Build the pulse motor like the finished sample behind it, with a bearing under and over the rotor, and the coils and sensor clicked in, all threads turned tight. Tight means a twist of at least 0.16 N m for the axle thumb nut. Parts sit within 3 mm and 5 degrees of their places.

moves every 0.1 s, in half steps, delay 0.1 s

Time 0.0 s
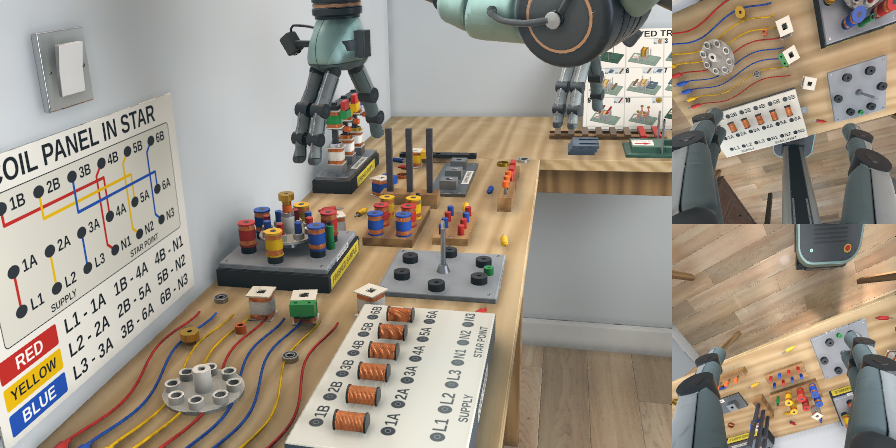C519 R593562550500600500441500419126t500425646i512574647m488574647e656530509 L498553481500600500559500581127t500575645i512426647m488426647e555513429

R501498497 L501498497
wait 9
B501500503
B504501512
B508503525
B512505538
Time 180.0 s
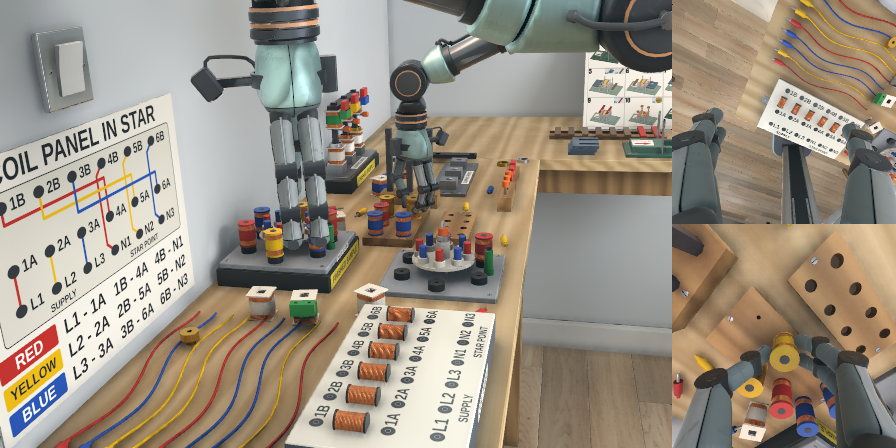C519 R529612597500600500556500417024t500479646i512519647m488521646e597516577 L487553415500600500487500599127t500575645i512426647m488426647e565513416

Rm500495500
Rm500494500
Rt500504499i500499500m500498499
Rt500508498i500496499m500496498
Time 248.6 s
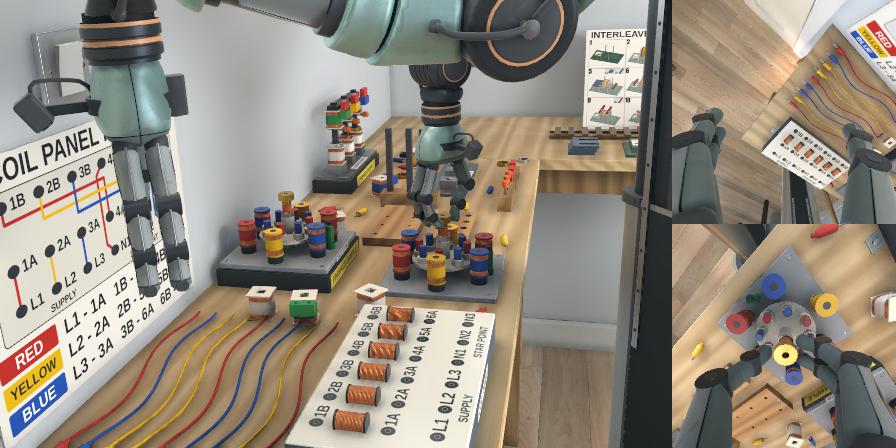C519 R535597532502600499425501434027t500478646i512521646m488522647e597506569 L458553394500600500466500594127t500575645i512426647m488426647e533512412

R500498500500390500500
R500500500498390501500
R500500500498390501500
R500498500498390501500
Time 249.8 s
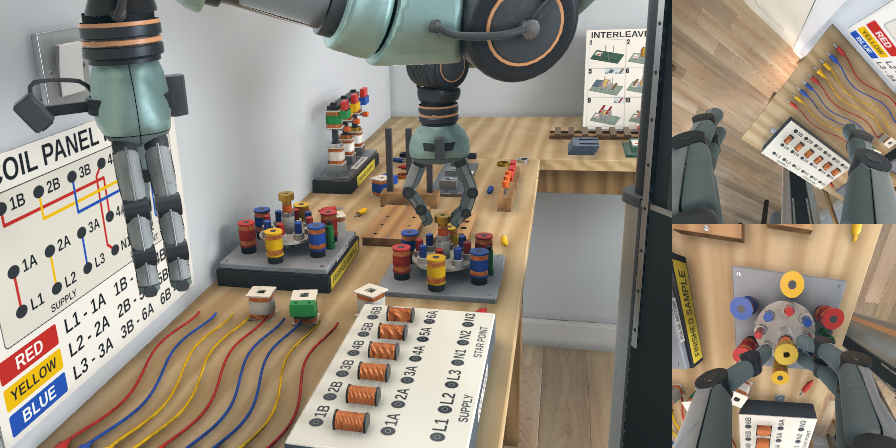C519 R534597531502600499600498498027t500478646i512521646m488522647e596507569 L458553394500600500466500594127t500575645i512426647m488426647e533512412

R504498499500464500500
hold
hold
hold
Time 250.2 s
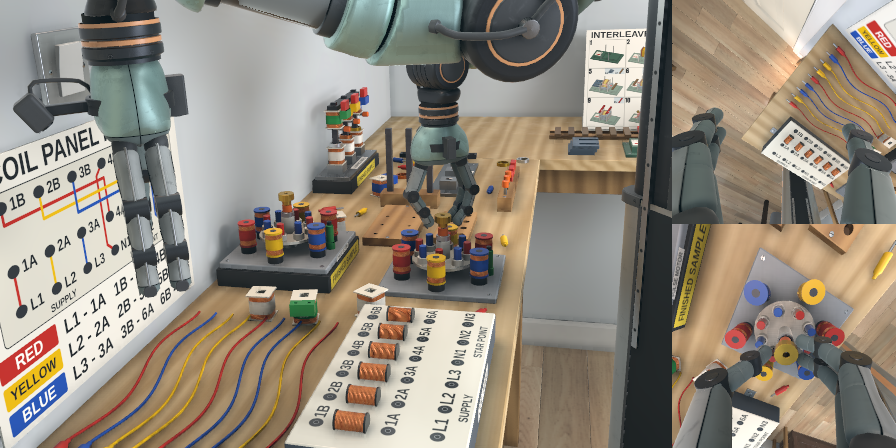C519 R534597531502600500596498528027t500478646i512521646m488522647e597507568 L458553394500600500466500594127t500575645i512426647m488426647e533512412

R502498499500504500500t500506500i500495500m500494500
R502498499500510500500
R500498500501524502500t500506500
R501498502501542502500t500501500i500501500m500494500
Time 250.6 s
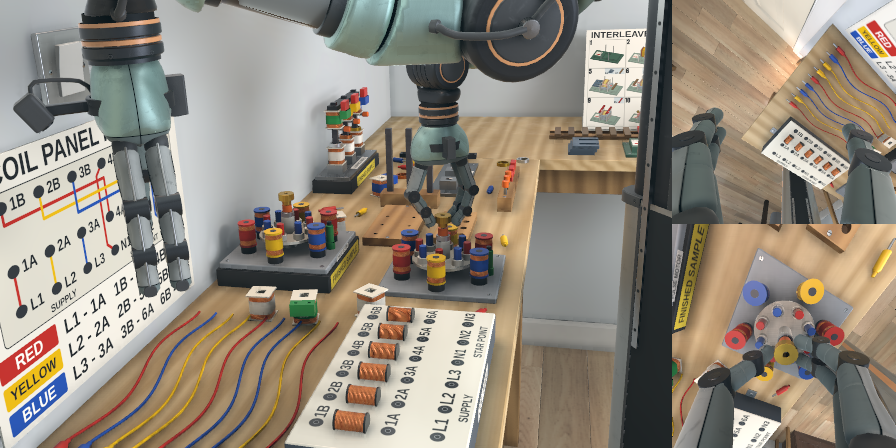C519 R534597531502600500597498525020t500481646i512518647m488519647e597507568 L458553394500600500466500594127t500575645i512426647m488426647e533512412

R503498501500572500500t500506498i500496499m500494498
R503500501500596500500t500512495i500491497m500490496
R501500504502610499500t500513495i500490497
R503498503502612499500
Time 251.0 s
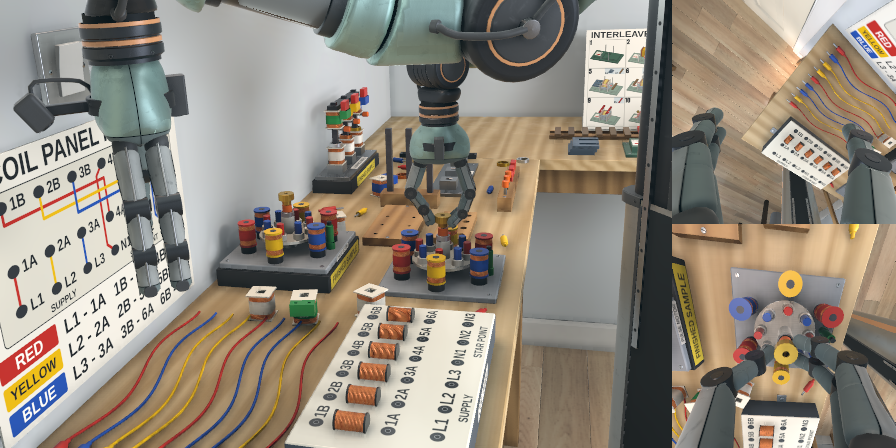C519 R534597531501600500597498477017t500483646i512518647m488516647e596507569 L458553394500600500466500594127t500575645i512426647m488426647e533512412

R503498503502614499500t500512495i500491497
R505498502503612501500t500514494i500489496m500490496
R504498500503614501500t500511495i500491497m500492497
R506498500502614499500t500512495m500491497
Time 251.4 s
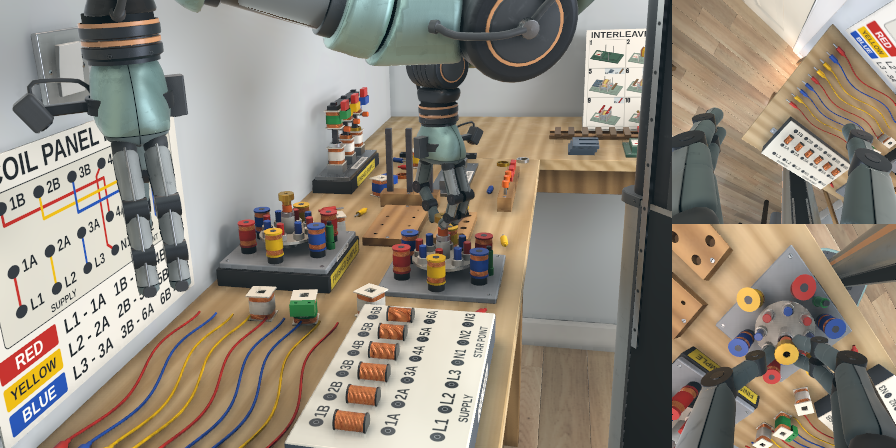C519 R534597532501600500549499413016t500484645i512517646m488517647e596506569 L458553394500600500466500594127t500575645i512426647m488426647e533512412

R506498500502612499500i500490497
R506498500502614499500t500513495
R506498498502612499500t500514494i500489496m500490496
R506498498503614501500t500513495i500490497m500491497
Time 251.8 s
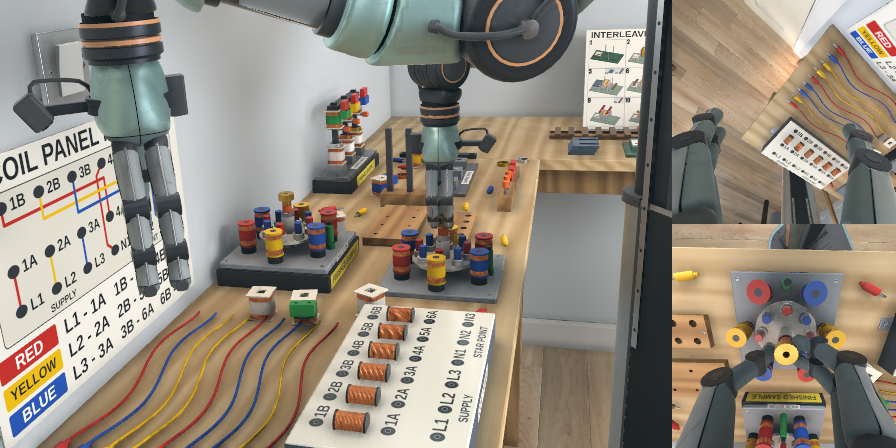C519 R535597532502600500470501405017t500483645i512517646m488516646e597506569 L458553394500600500466500594127t500575645i512426647m488426647e533512412

R505498496503612501500t500514494i500489496m500490496
R505498496500612500500t500513495i500490497m500492497
R503498497500614500500t500514494i500490496m500491497
R503498497502614499500t500515493i500489496m500490496
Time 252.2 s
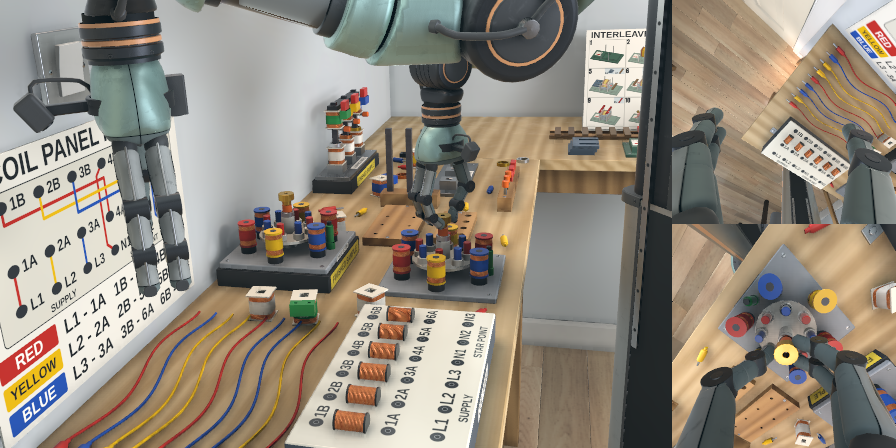C519 R535597532502600500409501458016t500483645i512517646m488516646e597506569 L458553394500600500466500594127t500575645i512426647m488426647e533512412

R502498495502612499500t500516493i500488496m500489496
R500498496503614501500
R500498496503612501500
R499498496502612499500
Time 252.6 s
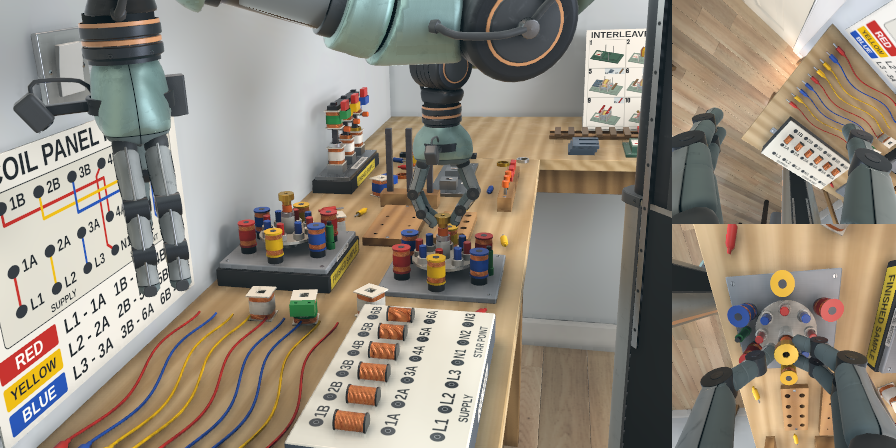C519 R535597531502600500408501539016t500484645i512517646m488516646e598507568 L458553394500600500466500594127t500575645i512426647m488426647e533512412

R499498498500614500500
R499498498501612502500
R499498498503612501500
R497498499502612499500
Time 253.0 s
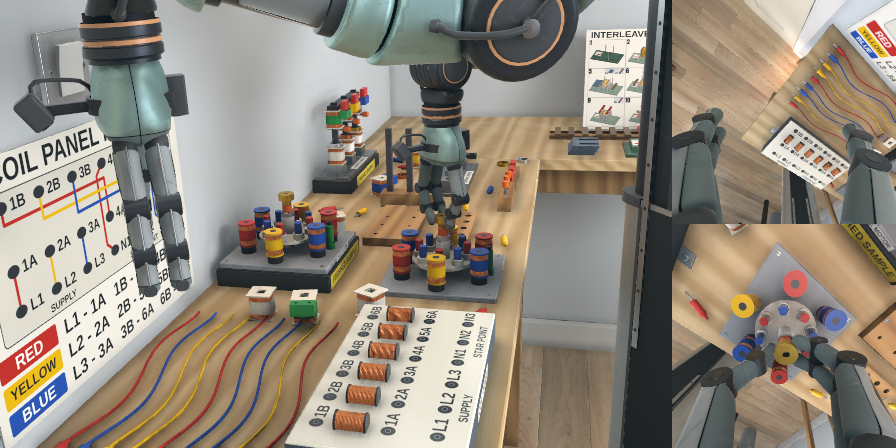C519 R535597531501600500466501594016t500484645i512517646m488516646e598507567 L458553394500600500466500594127t500575645i512426647m488426647e533512412

R498498501502614499500
R498498501502608499500
R498498501502590499500
R500498500501566502500
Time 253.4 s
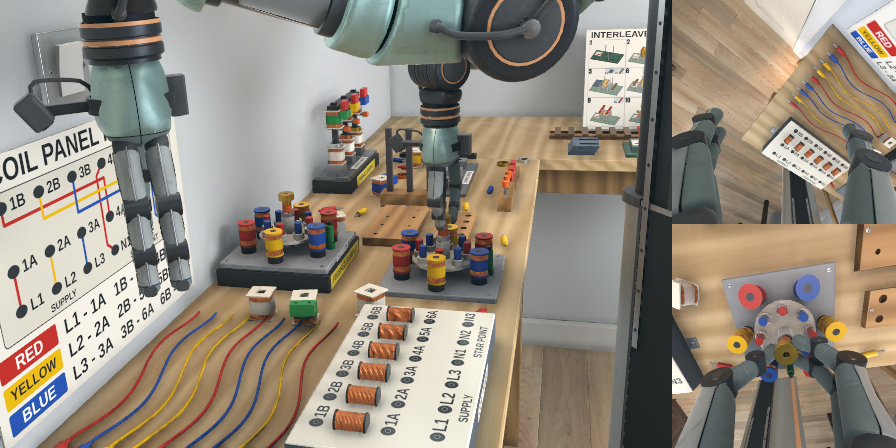C519 R535597531502600500544499590016t500484645i512517646m488516646e597508567 L458553394500600500466500594127t500575645i512426647m488426647e533512412

R501498502501536502500
hold
hold
hold
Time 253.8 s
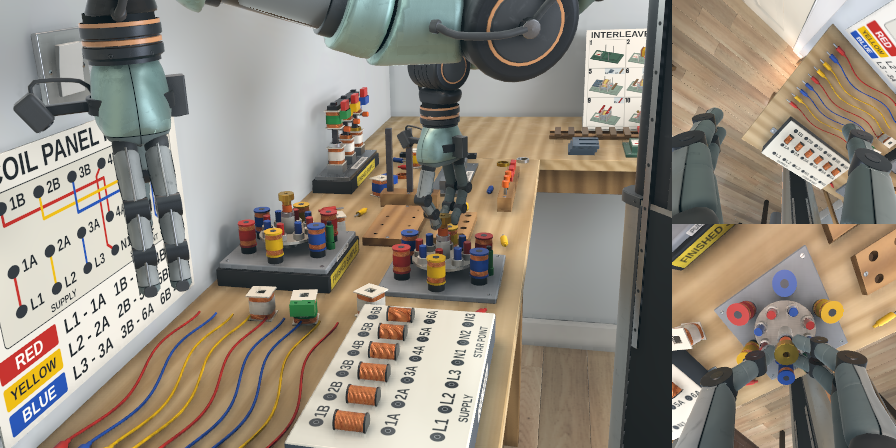C519 R535597531501600500570499572016t500484645i512517646m488516646e597507567 L458553394500600500466500594127t500575645i512426647m488426647e533512412

R500498500500498500500t500508497i500494498m500494498
R502498499500496500500t500499500i500499500m500499500
R503498501500490500500t500498500i500501500m500501500
R503498501500482500500t500497500i500502500m500503500
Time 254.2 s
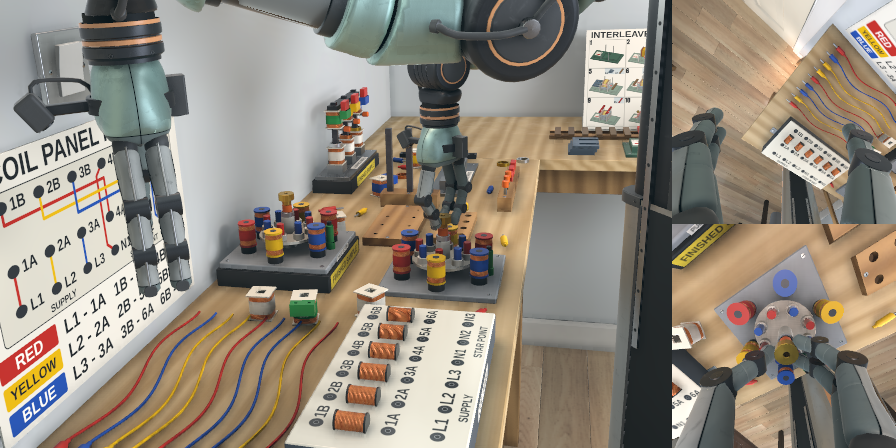C519 R535597531502600500569499573018t500482645i512518647m488517647e597508567 L458553394500600500466500594127t500575645i512426647m488426647e533512412

R502498499500462500500t500497500i500504500m500504500
R502498499498440501500
R504498499498418501500t500498500i500501500
R506500500498400501500
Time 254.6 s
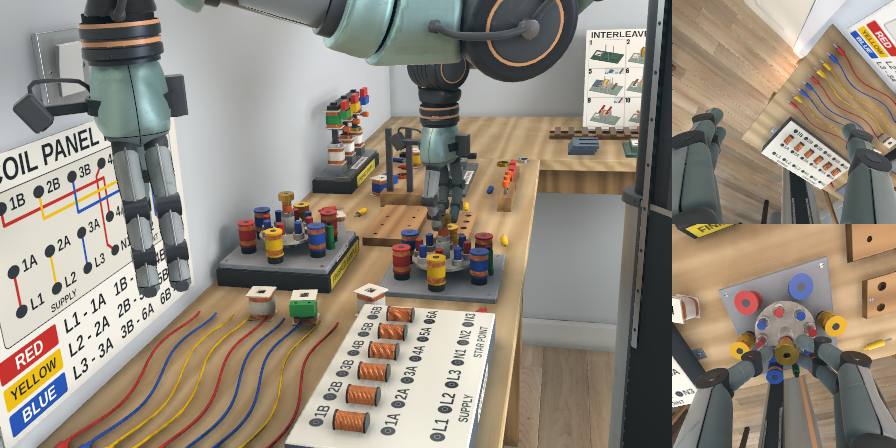C519 R534597531501600500540500592025t500479646i512521647m488521647e597507567 L458553394500600500466500594127t500575645i512426647m488426647e533512412

R506500500498392501500t500499500i500500499
R504498500500392500500i500501500
R502498499500392500500i500501500
R502498499498390501500
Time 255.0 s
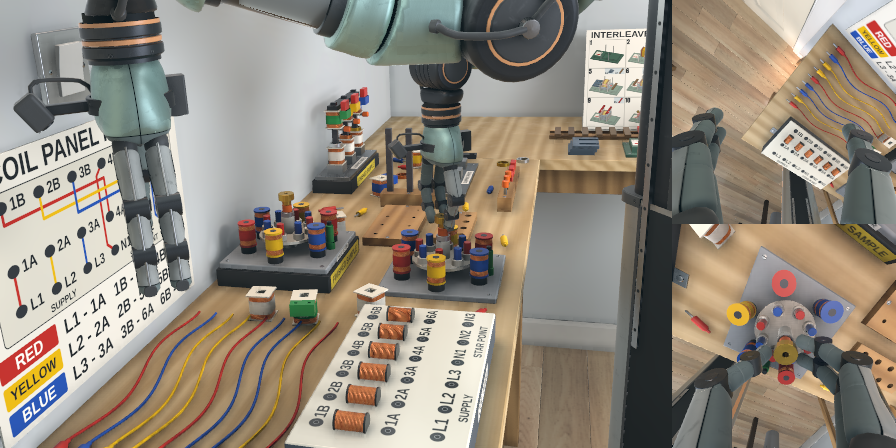C519 R535597531501600500464500593026t500478646i512521646m488521647e598507567 L458553394500600500466500594127t500575645i512426647m488426647e533512412

R504498500497390499500
R505498502498390501500
R503498503498392501500
R503500503498392501500
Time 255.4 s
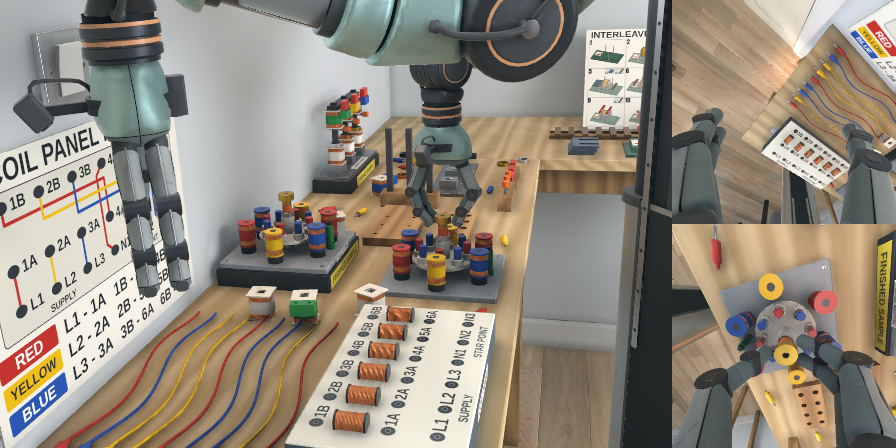C519 R535597531501600500408501539027t500478646i512522646m488521647e598507568 L458553394500600500466500594127t500575645i512426647m488426647e533512412

R503500501498388501500
R503498501500392500500
R501498502500388500500
R500498500498390501500
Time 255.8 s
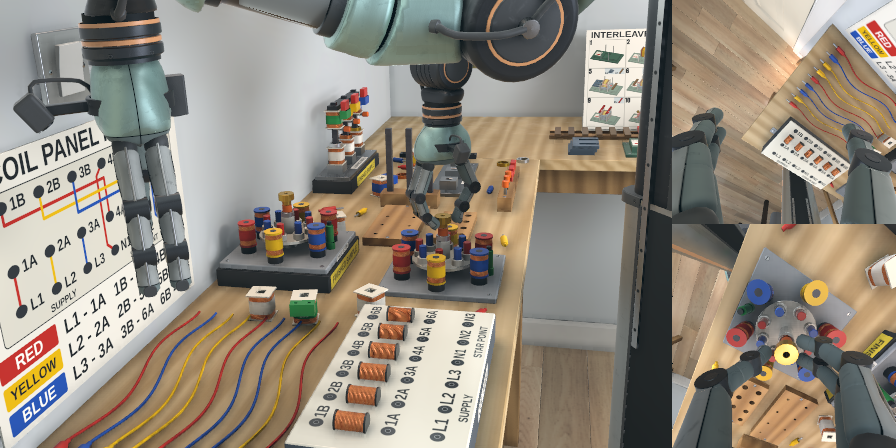C519 R535597532501600500408501460027t500478646i512522646m488521647e598506568 L458553394500600500466500594127t500575645i512426647m488426647e533512412

R500498500498390501500
R501498502500392500500
R501500502500392500500
R500500500497392499500
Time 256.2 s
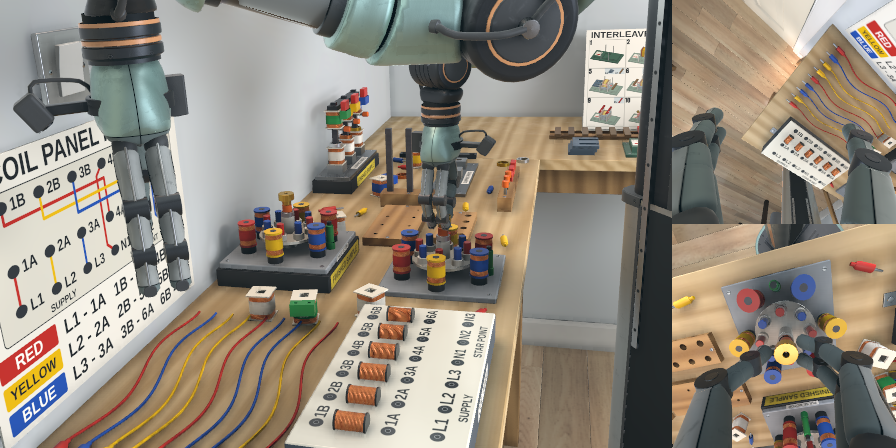C519 R535597532501600500466501406027t500478646i512522646m488521647e597506569 L458553394500600500466500594127t500575645i512426647m488426647e533512412

R499498498497390499500
R499498498498392501500
R499498498498390501500
R502498499498388501500
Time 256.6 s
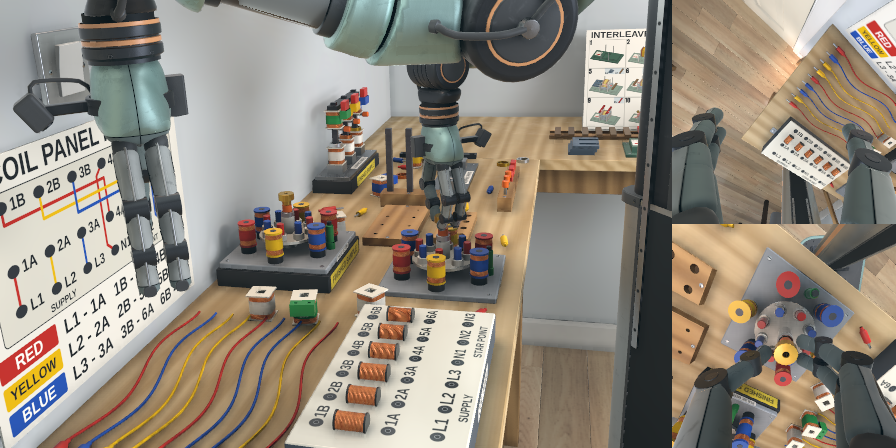C519 R535597532502600500544499410027t500478646i512522646m488521647e596507569 L458553394500600500466500594127t500575645i512426647m488426647e533512412

R502498499498390501500
R501498497498390501500
R501500497498392501500
R501500497498394501500
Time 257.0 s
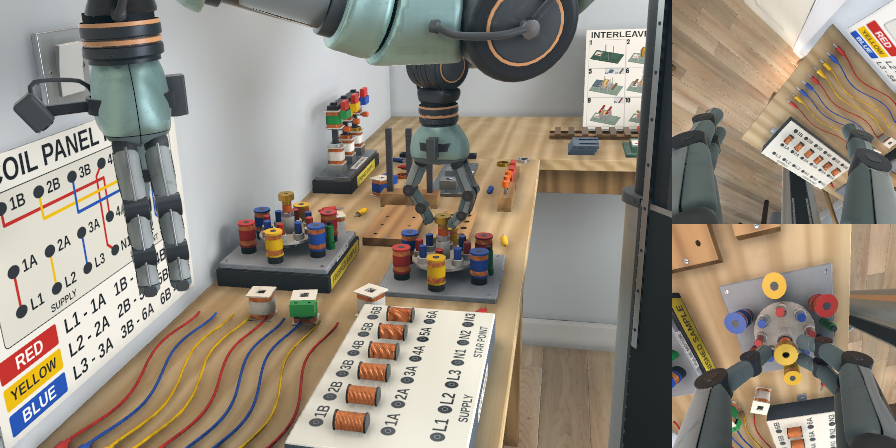C519 R534597532502600500595498470027t500478646i512522646m488521647e596507569 L458553394500600500466500594127t500575645i512426647m488426647e533512412

R501498497500412500500
R501498497501438502500
R502498499499466503500
hold
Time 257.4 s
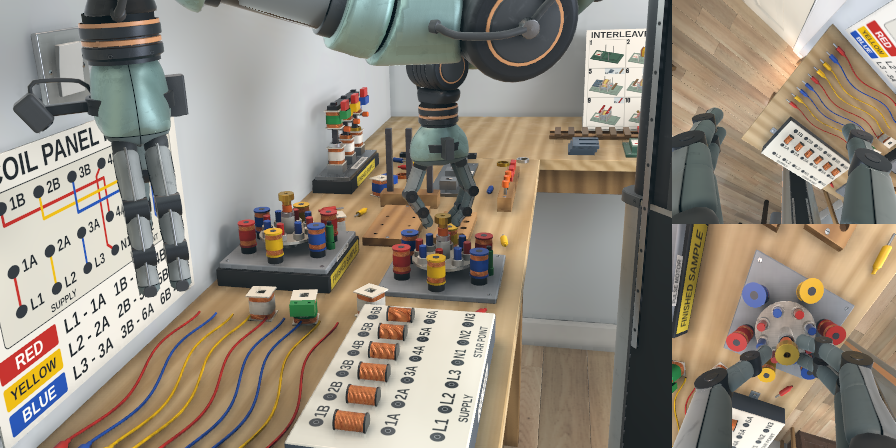C519 R534597531501600500597499526027t500478646i512522646m488521647e597507568 L458553394500600500466500594127t500575645i512426647m488426647e533512412

hold
hold
R502498499500504500500t500505500i500496500m500495500
R502498499502510499500
R502498499502524499500t500505500i500496500m500495500
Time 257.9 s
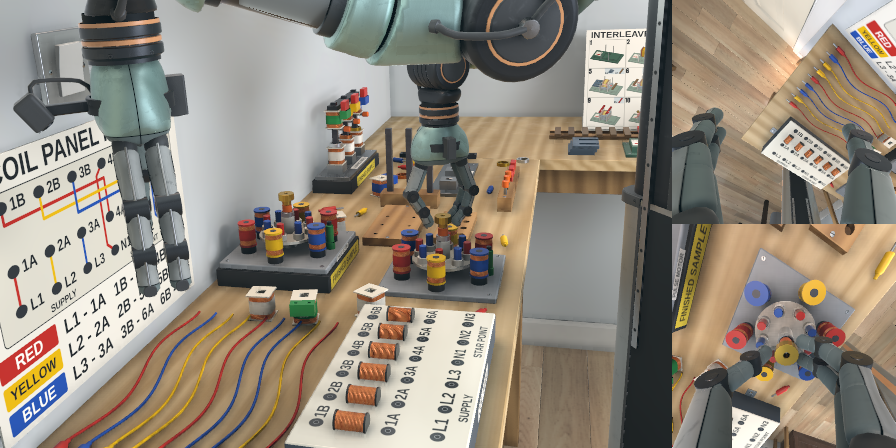C519 R534597531501600500596499527025t500479646i512521646m488520647e597507569 L458553394500600500466500594127t500575645i512426647m488426647e533512412

R502500499500542500500i500496500m500499500
R503500501500572500500t500503499i500499500m500497499
R503500501500598500500t500509496i500494498m500493497
R503498501502608499500t500512495i500492497m500490496
